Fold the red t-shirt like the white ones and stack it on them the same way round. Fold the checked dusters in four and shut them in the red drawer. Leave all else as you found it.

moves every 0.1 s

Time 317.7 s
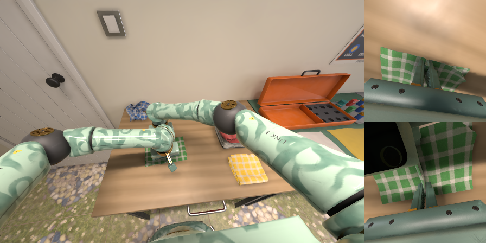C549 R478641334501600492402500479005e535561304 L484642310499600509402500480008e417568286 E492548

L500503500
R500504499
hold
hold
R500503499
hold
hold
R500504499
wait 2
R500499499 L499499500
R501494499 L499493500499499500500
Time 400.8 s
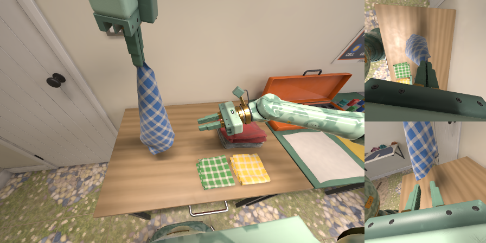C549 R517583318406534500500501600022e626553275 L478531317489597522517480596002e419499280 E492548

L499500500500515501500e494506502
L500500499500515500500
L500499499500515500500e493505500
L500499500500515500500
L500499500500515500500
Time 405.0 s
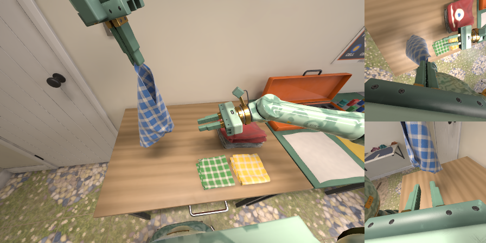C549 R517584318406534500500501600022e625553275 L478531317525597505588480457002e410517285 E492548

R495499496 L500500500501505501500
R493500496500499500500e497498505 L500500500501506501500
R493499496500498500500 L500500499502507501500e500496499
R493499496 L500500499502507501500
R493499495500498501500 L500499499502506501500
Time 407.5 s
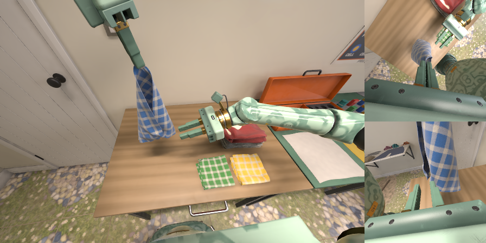C549 R500583309406530487486500599022e616557286 L478532317521598505555492417002e411515285 E492548

hold
hold
hold
hold
hold
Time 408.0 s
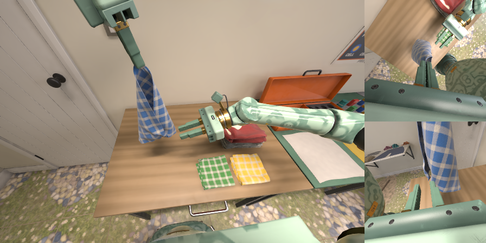C549 R500583309406530487486500599022e616557286 L478532317521598505555492417002e411515285 E492548

hold
hold
hold
R498498499
R496497499
R494495499
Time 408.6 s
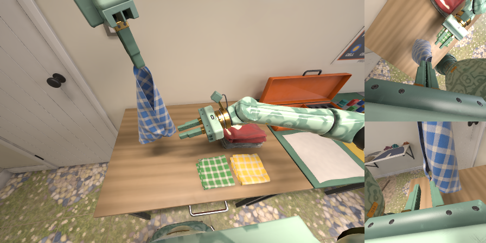C549 R499582309406530487486500599022e616557286 L478532317521598505555492417002e411515285 E492548

R493494500500500500497
R492493500
R491494499
R490495499e494493508
R490496499e494493508
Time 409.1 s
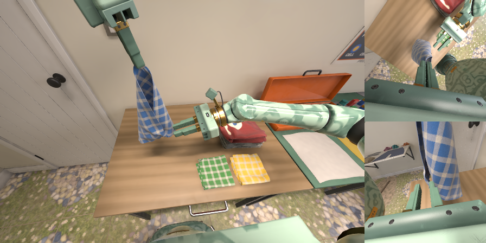C549 R495580309406530487486500599019e613555290 L478532317521598505555492417002e411515285 E492548

R490497499e493495508
R490498498500500499500e492498507
R490499499e492498507
R490500498
R490501498
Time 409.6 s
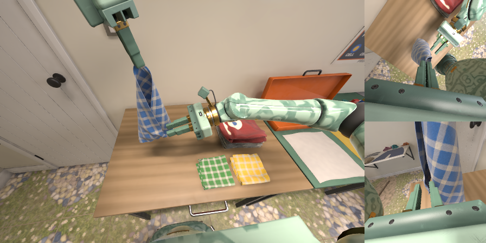C549 R489579308406531487486500599019e609553293 L478532317521598505555492417002e411515285 E492548

R490501498
R490502498
R491503498
R492503498
R495502499
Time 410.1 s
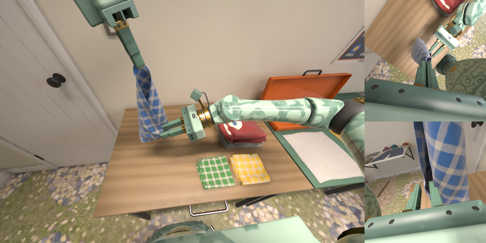C549 R484580308406531487486500599019e605554296 L478532317521598505555492417002e411515285 E492548

R497501499
hold
hold
hold
hold
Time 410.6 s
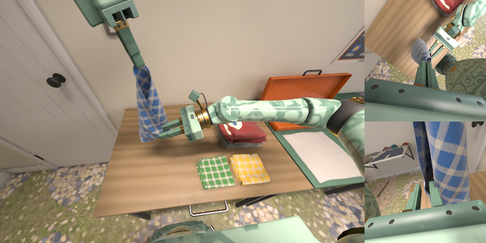C549 R483581307406531487486500599019e604554297 L478532317521598505555492417002e411515285 E492548

hold
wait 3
R499500499
R498502499
R496504500
R496505500
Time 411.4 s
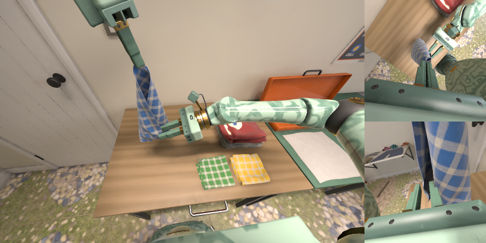C549 R483582307406531487486500599019e604554297 L478532317521598505555492417002e411515285 E492548

R498506500
R499507499
R500508499
R501507500
R502507501
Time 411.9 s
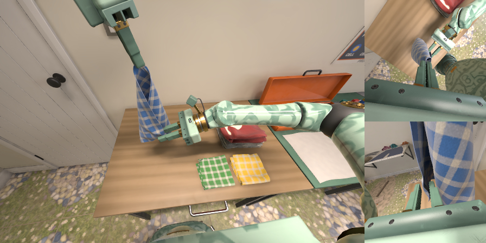C549 R482585308406531487486500599019e603557297 L478532317521598505555492417002e411515285 E492548

R503507500
R503505500
R502503500
R501502500
hold
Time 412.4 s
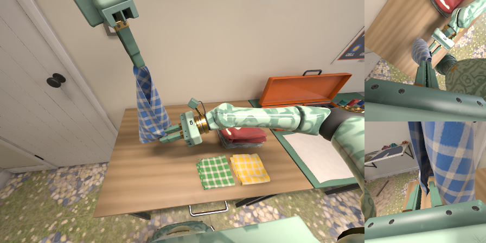C549 R483588308406531487486500599019e603560296 L478532317521598505555492417002e411515285 E492548

hold
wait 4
R500499499500500500494
hold
hold
hold
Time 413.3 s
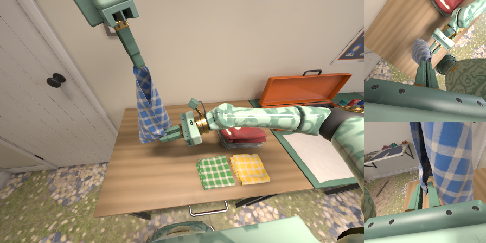C549 R483588308406531487486500599013e604559296 L478532317521598505555492417002e411515285 E492548

hold
hold
hold
hold
hold
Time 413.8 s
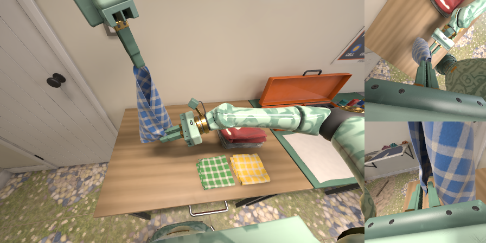C549 R483588308406531487486500599013e604559296 L478532317521598505555492417002e411515285 E492548

hold
hold
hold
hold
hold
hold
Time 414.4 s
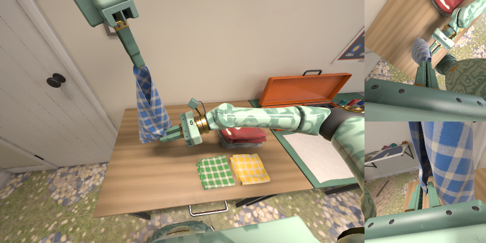C549 R483588308406531487486500599013e604559296 L478532317521598505555492417002e411515285 E492548

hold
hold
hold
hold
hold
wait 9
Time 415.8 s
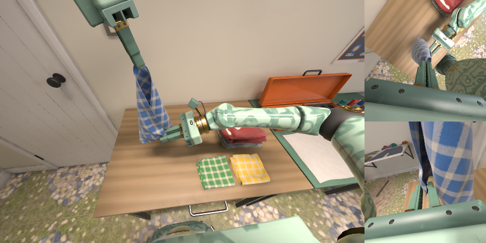C549 R483588308406531487486500599013e604559296 L478532317521598505555492417002e411515285 E492548

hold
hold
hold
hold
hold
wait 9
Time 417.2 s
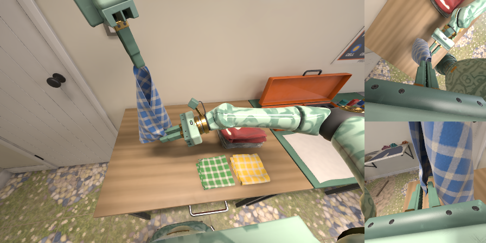C549 R483588308406531487486500599013e604559296 L478532317521598505555492417002e411515285 E492548

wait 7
R500500500500500500493
hold
hold
R500499499500500500505
R500499499500500500495
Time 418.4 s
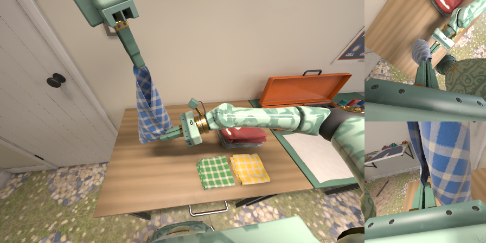C549 R483588308406531487486500599005e603560296 L478532317521598505555492417002e411515285 E492548

hold
hold
hold
hold
hold
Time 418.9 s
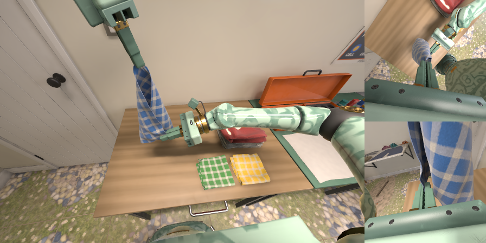C549 R483588308406531487486500599002e604559296 L478532317521598505555492417002e411515285 E492548

hold
hold
hold
hold
hold
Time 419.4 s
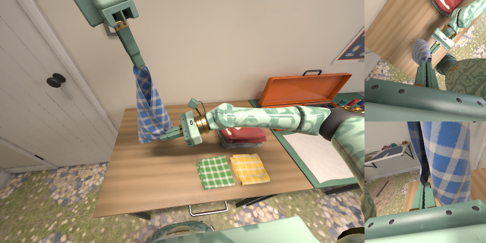C549 R483588308406531487486500599002e604559296 L478532317521598505555492417002e411515285 E492548

hold
hold
R501500500 L499500499500497500500
R503500500501500499500 L497500498499493500500
R505499500501500497500 L495501497499489501500
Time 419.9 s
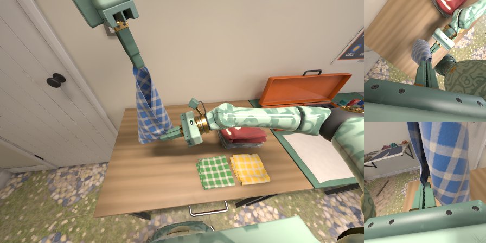C549 R484588308406531487486500599002e604559295 L477532317521598505559492420002e410514285 E492548

R507498499501500496500 L494502496499486501500
R508498499501500496500e504484501 L494503496498484501500
R508498499501500496500 L493502496498483501500
R507498499501500496500 L493503496498483502500
R507498499501500496500 L493504496498484502500
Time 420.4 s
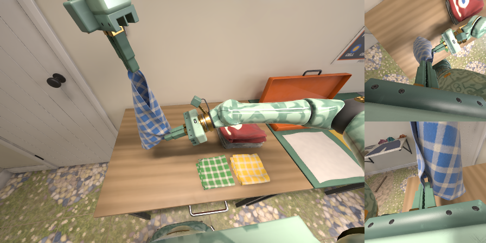C549 R488587308408538488487499599002e606552296 L474534315516598508579491440002e406511282 E492548

R508498499501500496500 L494503496498484501500
R508497499501500495500 L494503495498484501500
R507497498501500494500 L494504495498484501500
R507497498501500494500 L493505495497483500500
R508498499501500494500 L493505495497483500500
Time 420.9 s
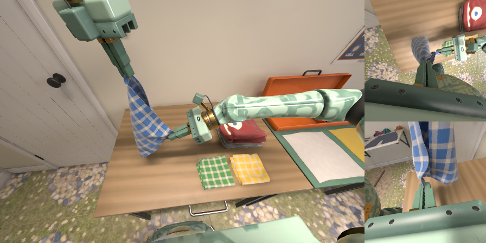C549 R491586307412546489487498599002e608544296 L471536313512599508594491466002e403508278 E492548

R508497499502500494500 L494505495498484500500
R508496498502500494500 L494506494498484501500
R508496498501500494500 L494506494497484501500
R507496498501500494500 L494506494497484500500
R507496498501500494500e500480499 L495507494498483500500
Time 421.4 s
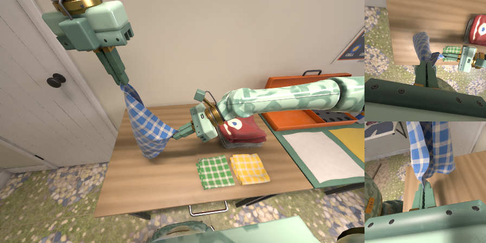C549 R495584307417555490487498599002e609536295 L467540311509599506599491495002e400506275 E492548

R507496498502500493500e500480499 L494507494498483500500
R507496498502500493500e499483499 L495506493498484500500
R507496498501500493500e498483499 L495507494497484500500
R506495498501499493500 L495507494497484499500
R506495497502499493500 L495507493498484499500
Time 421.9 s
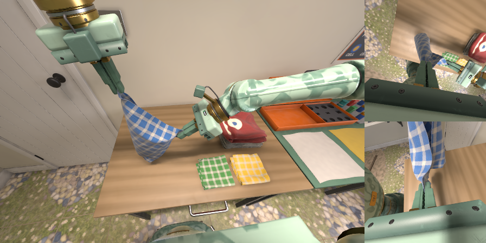C549 R499582306424565492486497599002e608527294 L464544308508600505596491526002e397504272 E492548

R507495497502500493500 L495508493498483499500
R507495497502501492500 L495508494498483499500
R507496498502500492500 L496508494498484498500
R506495498502500492500 L496508493498484498500
R506495497501500493500 L496509493498484498500
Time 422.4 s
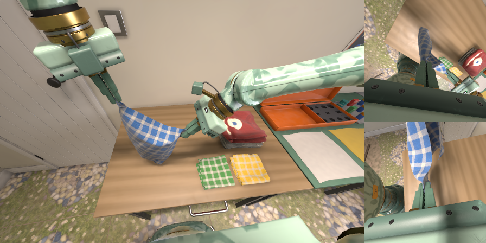C549 R502580305434575494486496599002e606518293 L462548305509600504584490553002e394504269 E492548

R506494497502500493500 L496509493498484499500
R506495497502500492500 L496509493497483499500
R505495497502500492500 L497509493497483499500
R505494497502500492500 L497509493498484498500
R505494497502500492500 L497509493499484498500
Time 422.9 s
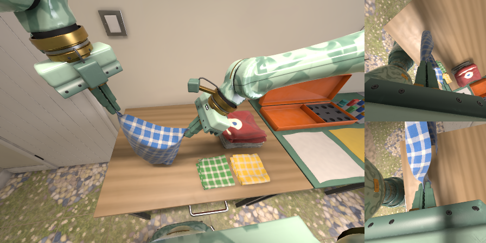C549 R505577303444583497486495599002e604510292 L460553301510599502564492576002e391505266 E492548

R504494497502500492500 L497509493499484498500
R503494496502500492500 L498509493499484498500
R503494497502500492500 L498509493499484498500
R503494496502500492500 L499510493499483497500
R503494496502501492500e486481496 L499511492499483497500
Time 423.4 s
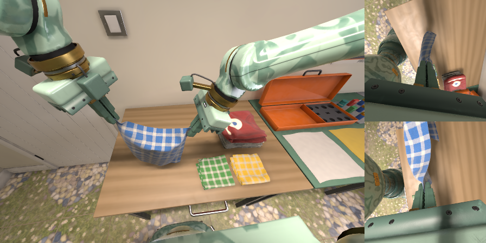C549 R507574301457590499485493599002e598502291 L459558298513599504539491592002e387505263 E492548

R503494496502500491500e485479495 L499510492499484497500
R503493497502500491500 L499510492499484498500
R504493497502500491500 L499511493499484498500
R504493496502500492500 L499511493499484498500
R503493496502500492500 L499511492499483497500
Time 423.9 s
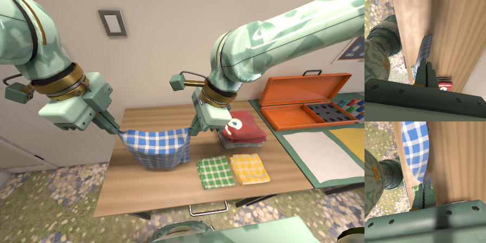C549 R509571300471596503484492598002e591493288 L458564294515599506510492599002e384507260 E492548

R503493496502500492500 L500510492500484497500
R503494497501500493500 L500509493500487498500e498498495
R502496498501500495500 L500506495500491499500
R501498499 L500503498499495499500
R500499499500500499500
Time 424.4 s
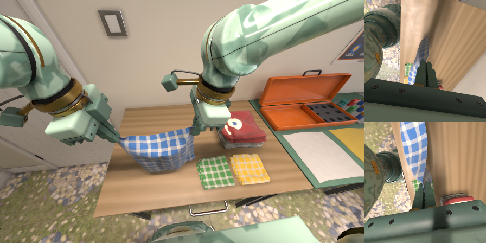C549 R510569298481598505484492598002e586488287 L458568291517598509489493599002e383506258 E492548

R500499500
hold
hold
hold
hold
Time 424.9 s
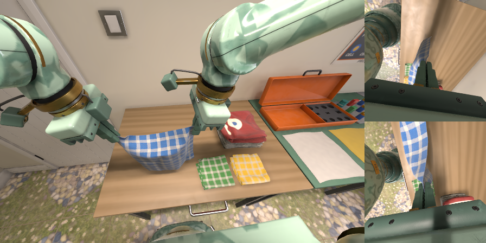C549 R510568299482598504484493598002e586488287 L458569291517598509489493599002e383507258 E492548

hold
hold
hold
hold
hold
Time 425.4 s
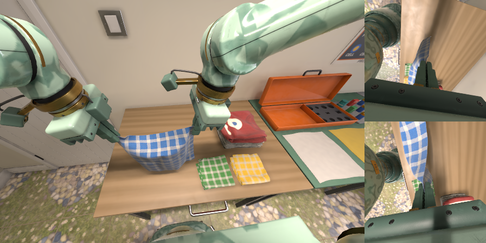C549 R510568299482598504484493598002e586488287 L458569291517598509489493599002e383507258 E492548

hold
hold
hold
hold
R501500499 L499500499
R501501499 L498501498501499501500
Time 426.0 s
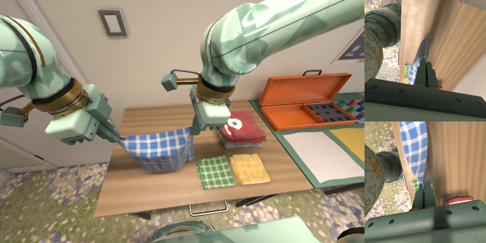C549 R510569298482598504484493598002e586488287 L458569291517598509489493599002e382507257 E492548

R501501499 L498501498
R501501499 L498501499
R501501499 L498501499
R501501499 L498501498
R501501499500501500500 L498501498
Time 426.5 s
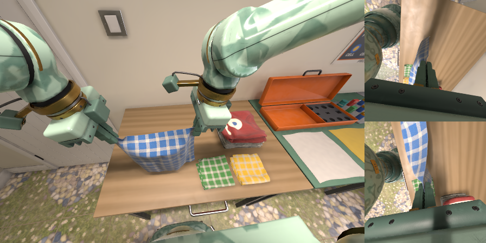C549 R510569298482598504484493598002e587488287 L457569291516598510488492599002e382507257 E492548

R502501499 L498501498
L498501498
R501501500 L498501498
R501501499 L498501499
R501501499 L498501499
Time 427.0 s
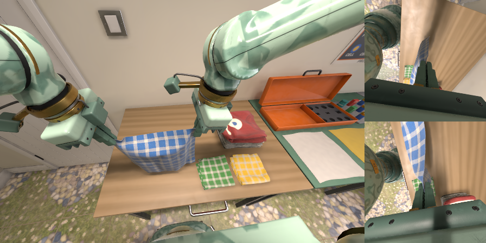C549 R511570298482598504484493599002e587488287 L456570290516598510488492599002e381508256 E492548

R501501499 L498501499500500501500
R501501499 L498501498
hold
hold
hold
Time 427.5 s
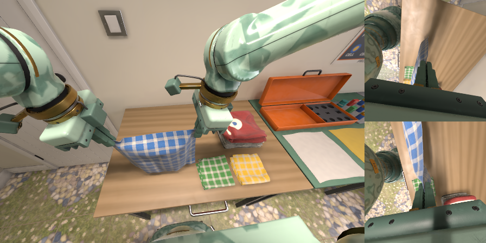C549 R511571298482598504484493599002e587488287 L455571290515598510488492599002e380508255 E492548

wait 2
L499500500
hold
L498500499
L498499499
L498499499
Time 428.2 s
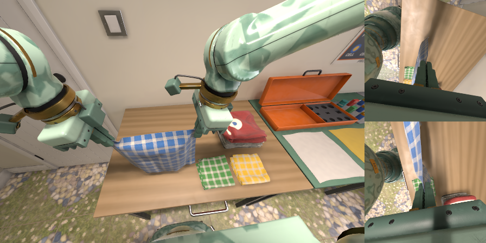C549 R511571298482598504484493599002e587488287 L454571290515598510488492599002e380508255 E492548

L498500499
L498500499
L498500499500500499500
hold
L498500499
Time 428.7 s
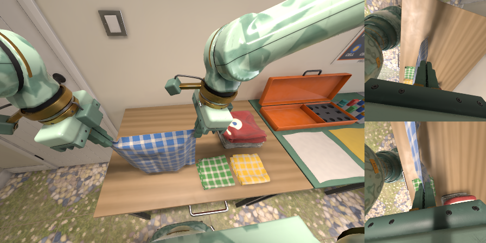C549 R511571298482598504484493599002e587488287 L453571290516598510488492599002e379509254 E492548

hold
L498499499
L498499499
L498500499
L498500500
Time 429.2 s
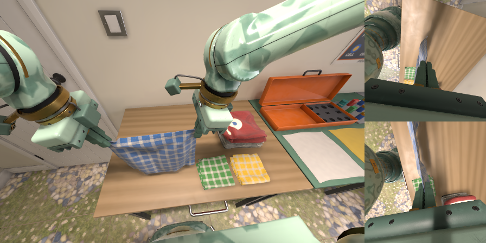C549 R511571298482598504484493599002e587488287 L452571289516598510488492599002e378510253 E492548

hold
hold
hold
hold
hold
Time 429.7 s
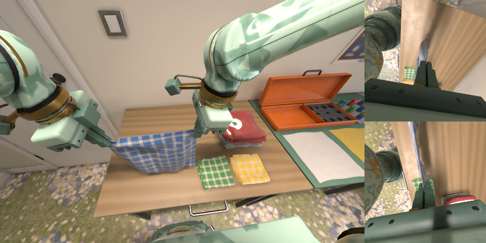C549 R511571298482598504484493599002e587488287 L452571290516598510488492599002e378510253 E492548

hold
hold
hold
hold
hold
